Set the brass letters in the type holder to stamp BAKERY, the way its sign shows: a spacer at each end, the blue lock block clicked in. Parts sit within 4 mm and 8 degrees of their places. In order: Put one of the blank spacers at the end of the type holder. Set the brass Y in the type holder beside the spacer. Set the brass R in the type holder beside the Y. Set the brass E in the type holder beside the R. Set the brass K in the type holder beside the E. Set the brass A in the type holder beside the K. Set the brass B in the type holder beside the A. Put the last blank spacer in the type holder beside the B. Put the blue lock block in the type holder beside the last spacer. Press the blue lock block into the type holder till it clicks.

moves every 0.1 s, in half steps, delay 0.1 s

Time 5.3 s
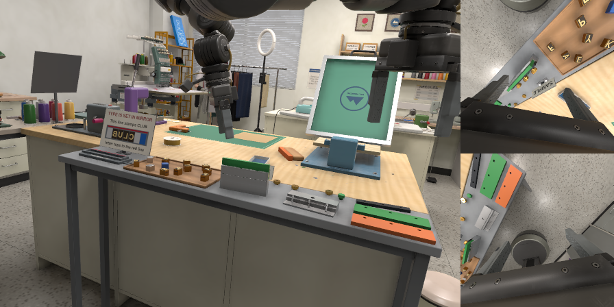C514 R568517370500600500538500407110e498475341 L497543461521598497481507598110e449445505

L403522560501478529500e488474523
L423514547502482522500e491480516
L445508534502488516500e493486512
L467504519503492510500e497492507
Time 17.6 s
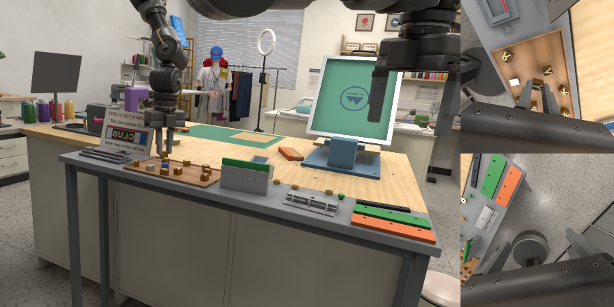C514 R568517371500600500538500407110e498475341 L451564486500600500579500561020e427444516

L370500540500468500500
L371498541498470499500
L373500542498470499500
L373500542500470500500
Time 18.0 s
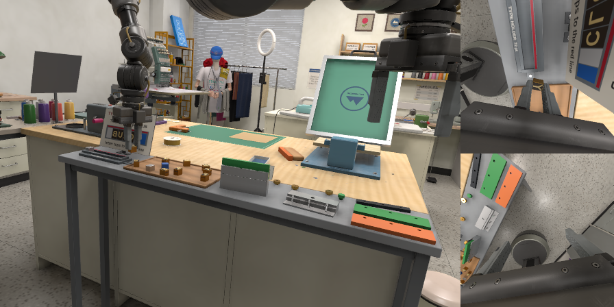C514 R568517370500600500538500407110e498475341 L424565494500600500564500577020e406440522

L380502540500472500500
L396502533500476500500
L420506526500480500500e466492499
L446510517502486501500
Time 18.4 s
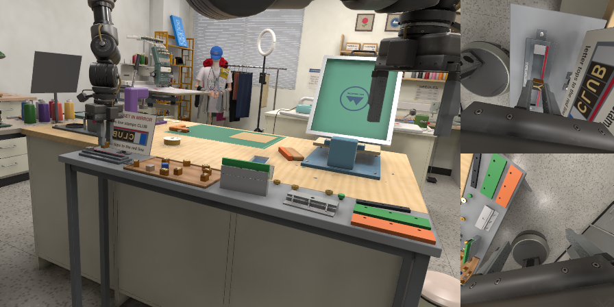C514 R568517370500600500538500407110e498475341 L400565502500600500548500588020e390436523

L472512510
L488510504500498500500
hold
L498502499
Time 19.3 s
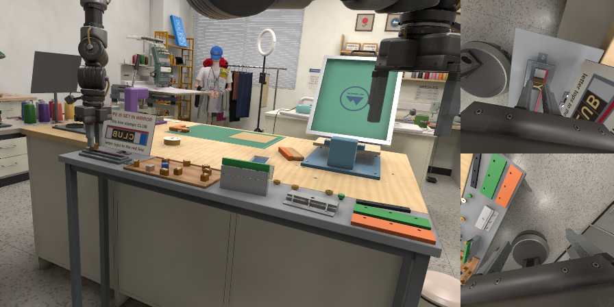C514 R568517370500600500538500407110e498475341 L393568505500600500542500591020e388437523

L500512500500498500500
L497512501
L496512500
L495510502
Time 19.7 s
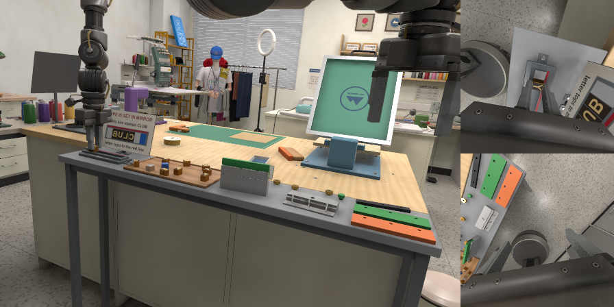C514 R568517370500600500538500407110e498475341 L393570505500600500541500591020e389439522

L495506502
L497502501500500500511
hold
hold
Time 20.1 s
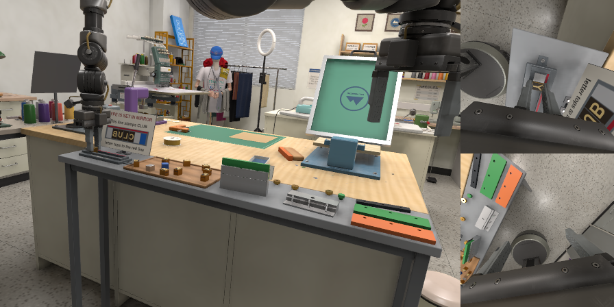C514 R568517370500600500538500407110e498475341 L392571505500600500541500591020e389440521

hold
L500498500
L500488500
L503478499500502500500
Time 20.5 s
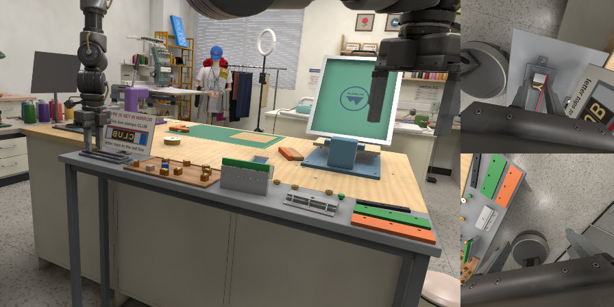C514 R568517370500600500538500407110e498475341 L392571505500600500541500591031e389440521

L509474495500514500500
L517476490500530500500
L531486482500554500500
L545494475500574500500
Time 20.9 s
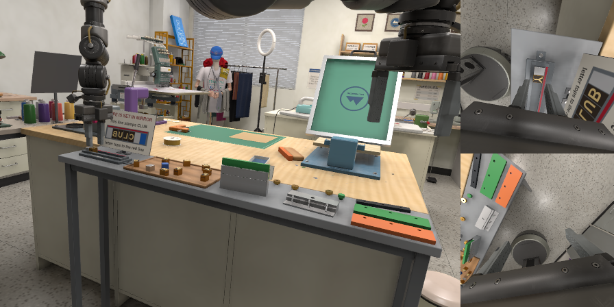C514 R568517370500600500538500407110e498475341 L394566504500600500554500584031e388436523

L553500470500588500500
L554500468500592500500
L555500466500594500500e530516495
L554500468502594501500e528516494
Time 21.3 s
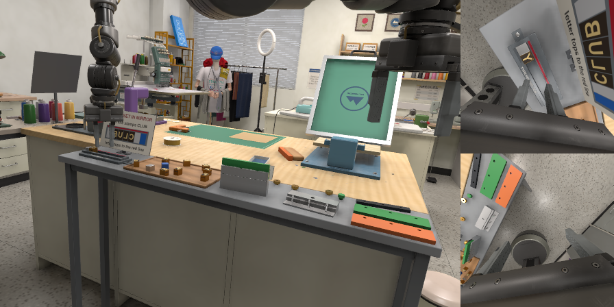C514 R568517370500600500538500407110e498475341 L405566498500600500593500538031e395438523

L554500468500594500500e541514495
L556500469500592500500e543514496
L556500469500592500500e540514492
L557500467500594500500
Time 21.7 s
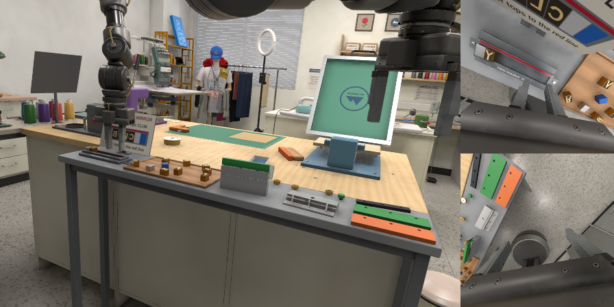C514 R568517370500600500538500407110e498475341 L416566492500600500597500474031e402440522

L556498469500594500500e545514490
L553500470500592500500e543514489
L551500471500586500500
L542500476500576500500
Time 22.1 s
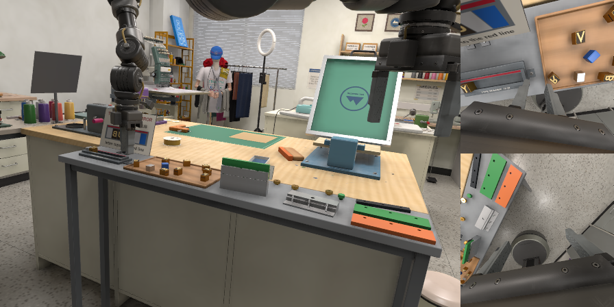C514 R568517370500600500538500407110e498475341 L428566484500600500555500416031e413444519

L533500481500558500500
L522500487500540500500e514508493
L512500492500522500500e500508496
L503500497
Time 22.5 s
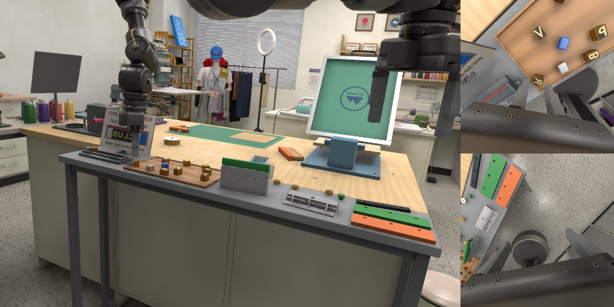C514 R568517370500600500538500407110e498475341 L433566481500600500526500403031e418445518

hold
hold
L501500498500500500500
hold
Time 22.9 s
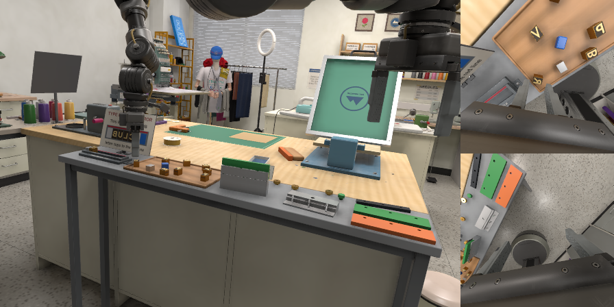C514 R568517370500600500538500407110e498475341 L433566481500600500525500403031e418445518

hold
hold
L500506500
L500516500
L500526500
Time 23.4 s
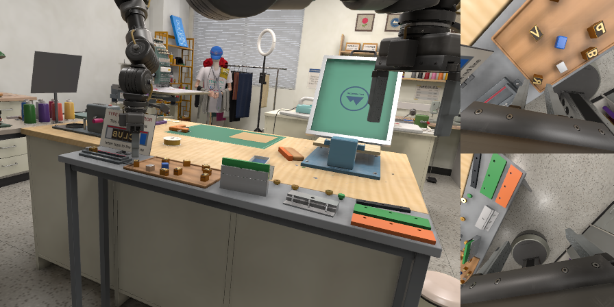C514 R568517370500600500538500407110e498475341 L433567481500600500525500403031e418446518

L500530500
L500524500
L500514500500500500469
hold
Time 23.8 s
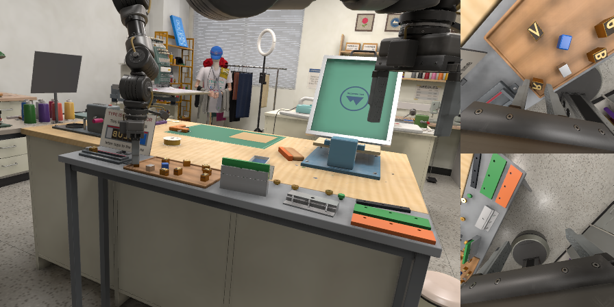C514 R568517370500600500538500407110e498475341 L433572481500600500525500403031e419449515

hold
hold
L500498500
L500486500
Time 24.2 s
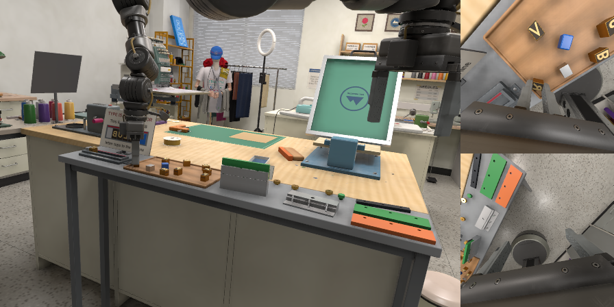C514 R568517370500600500538500407110e498475341 L433573481500600500525500403020e419450515

L500474500
L497462501500494500500
L491460505500482500500
L478472513500458500500
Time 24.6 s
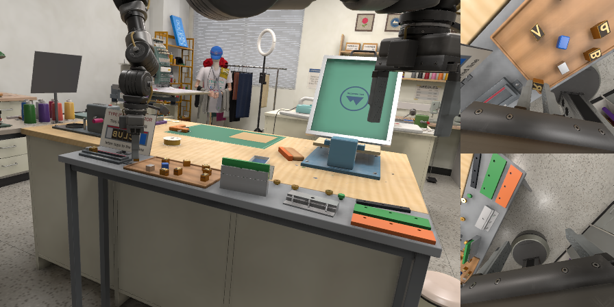C514 R568517370500600500538500407110e498475341 L433567481500600500528500404020e417447517

L464488520500434500500
L455498527500416500500
L452500528500408500500e444490510
L449500529500404500500e445488508
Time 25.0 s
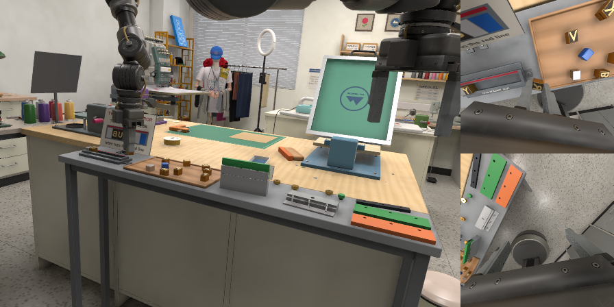C514 R568517370500600500538500407110e498475341 L426564486500600500569500428020e408444520

L449500529500402500500e446488506
L449498531500402500500e446486506
L449498529501404498500e449488503
L447498530502402501500
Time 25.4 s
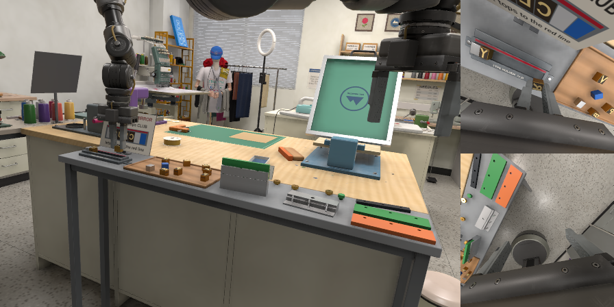C514 R568517370500600500538500407110e498475341 L416564492500600500599500488020e397441521

L449500529500402500500
L449500529500402500500
L449500529500404500500
L453500526500410500500
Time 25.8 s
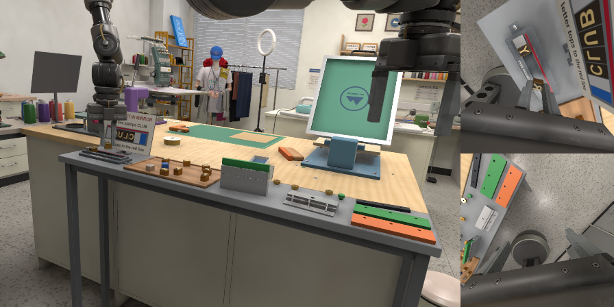C514 R568517370500600500538500407110e498475341 L405565498500600500585500553020e388439522

L460502525500420500500
L469508518500440500500
L480510513500460500500
L490510504500478500500
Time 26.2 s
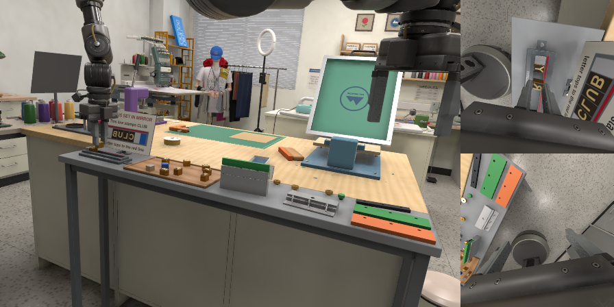C514 R568517370500600500538500407110e498475341 L398566503500600500548500588020e381437521

L497510503500490500500e507506499
hold
L500502500
hold
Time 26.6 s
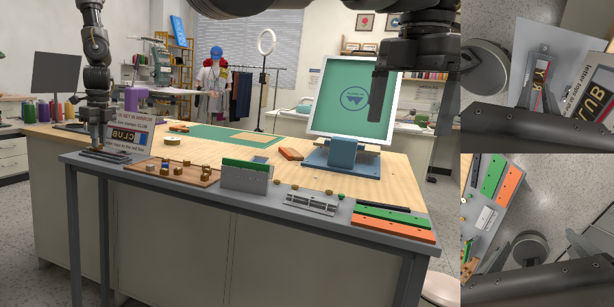C514 R568517370500600500538500407110e498475341 L397567503500600500542500591020e382438521

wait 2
L500504500
L500508500500498500500
L500512500
L498512499
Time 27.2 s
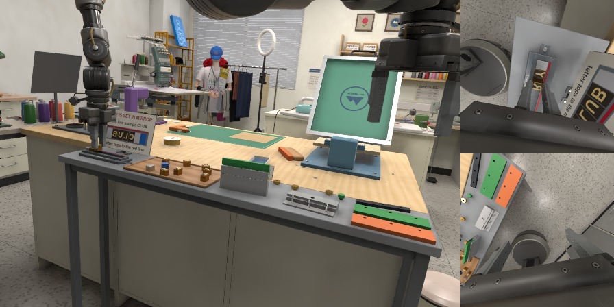C514 R568517370500600500538500407110e498475341 L397568503500600500542500591020e382439520

L496512500
L495510502
L495506502
L497502501500500500511
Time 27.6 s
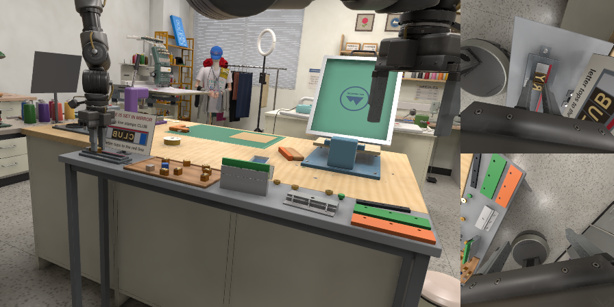C514 R568517370500600500538500407110e498475341 L396571503500600500541500591020e382441519

hold
hold
hold
L500498500
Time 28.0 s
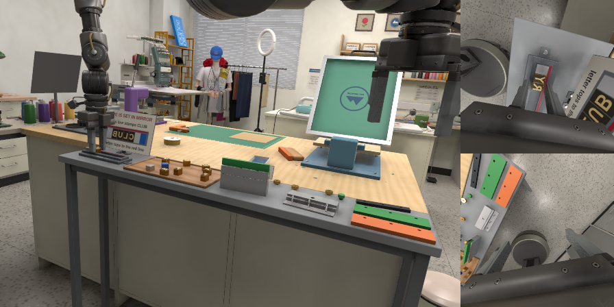C514 R568517370500600500538500407110e498475341 L395571504500600500541500591031e382441519

L500488500
L503478499502502501500
L517474496500504500500
L538476492500508500500
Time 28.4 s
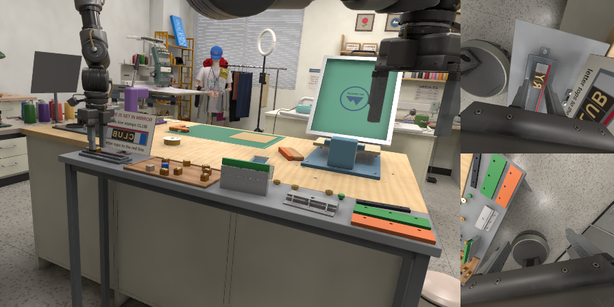C514 R568517370500600500538500407110e498475341 L396568503500600500542500591031e382439520

L571486483500516500500
L600494476500524500500
L615500471500528500500
L619500472500530500500e576530494
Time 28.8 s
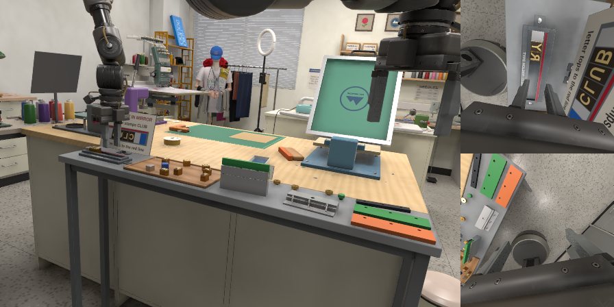C514 R568517370500600500538500407110e498475341 L411566500500600500553500585031e387440521

L622500471500530500500
L623500472500530500500
L620500471500528500500
L619500472500528500500
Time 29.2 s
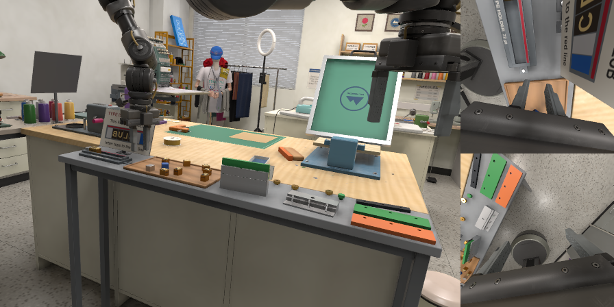C514 R568517370500600500538500407110e498475341 L436566494500600500570500572031e402446519

L619500472502528501500
L622498471502530501500e604518467
L620498471500530500500
L619500472500528500500
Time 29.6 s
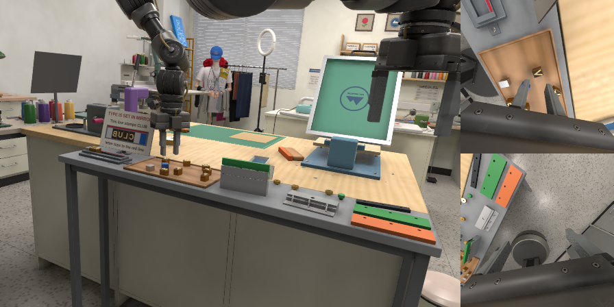C514 R568517370500600500538500407110e498475341 L460566488500600500583500556031e421451513

L610500473500526500500
L595498478500522500500
L571498483500518500500
L550500488500512500500
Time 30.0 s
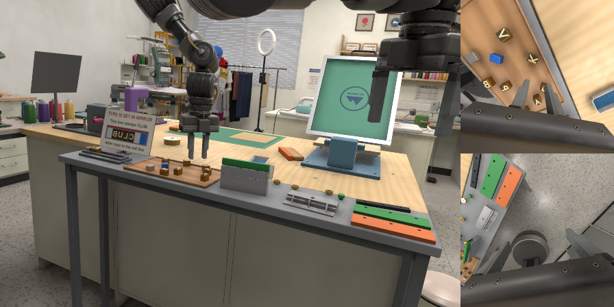C514 R568517370500600500538500407110e498475341 L482566483500600500591500541031e440453504

L526500493
L512500498500502500500
hold
L500500500
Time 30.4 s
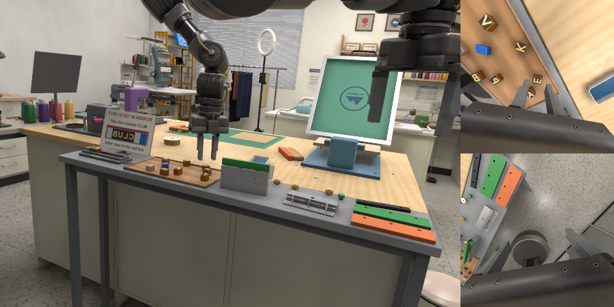C514 R568517370500600500538500407110e498475341 L487566482500600500593500537031e446453500

hold
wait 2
L498508499
L498516499500498500500
L498526499
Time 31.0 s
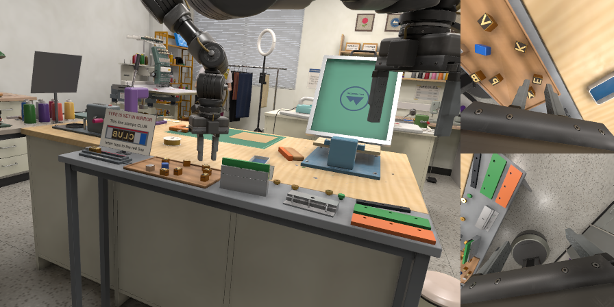C514 R568517370500600500538500407110e498475341 L487567482500600500593500537031e446453500

L500530500
L501524498
L500514500502500501469
hold
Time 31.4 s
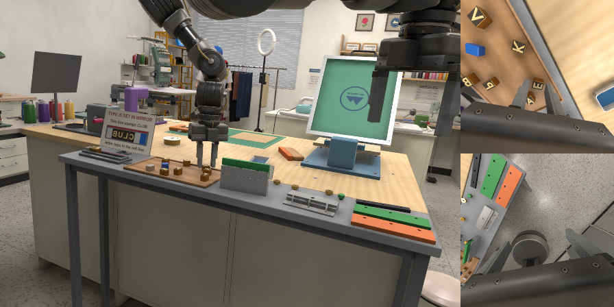C514 R568517370500600500538500407110e498475341 L487572482500600500593500538026e447457495

hold
hold
L500498500
L500488500
L500474500
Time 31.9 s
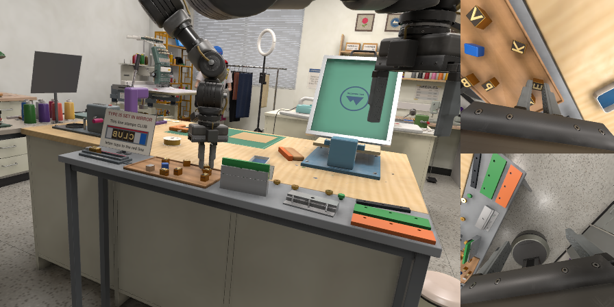C514 R568517370500600500538500407110e498475341 L487572482500600500593500538020e447457495

L493462501500498500500
L479458504500496500500e479472541
L450470512498488499500e456478549
L417488518498480499500e430486551
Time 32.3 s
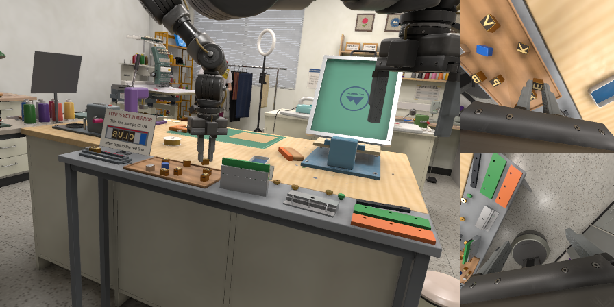C514 R568517370500600500538500407110e498475341 L485566482500600501592500539020e445453501

L391498523500474500500
L384500526500470500500
L382500526500470500500
L382500526500470500500
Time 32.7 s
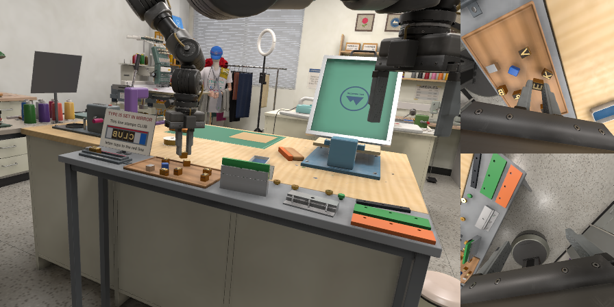C514 R568517371500600500538500407110e498475341 L466564487500600500584500554020e428451511

L383500524500470500500
L382500526500470500500
L379500527500470500500e412470525
L382498526498470499500e418468521
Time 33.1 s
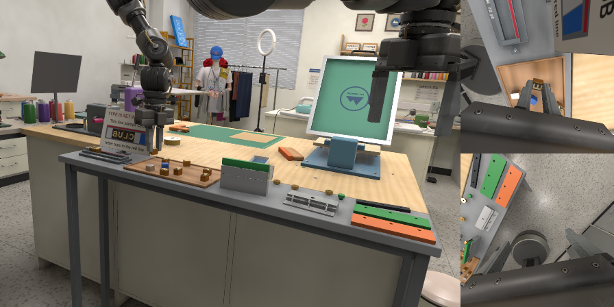C514 R568517370500600500538500407110e498475341 L442565492500600501571500571020e408448518

L379498527500470500500e420466517
L383500524500472500500
L391502523500474500500
L406504520500476500500
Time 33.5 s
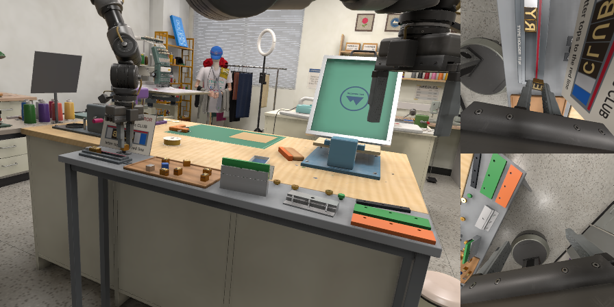C514 R568517370500600500538500407110e498475341 L417564497500600500555500584020e392441521

L429506517500482500500
L450510512500488500500
L474512507500494500500
L488510502500496500500
